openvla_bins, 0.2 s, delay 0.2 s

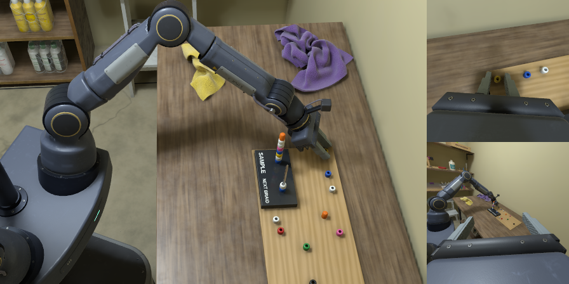R -260 261 780, 64 -52 57, 76 32 -57, 110. L 297 20 1419, 63 58 52, -24 78 -58, 29. Base. Camera 1176, 0 -60 -80

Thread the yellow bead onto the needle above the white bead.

128 128 128 128 128 128 255 128 126 126 128 128 128 20 128 128 128
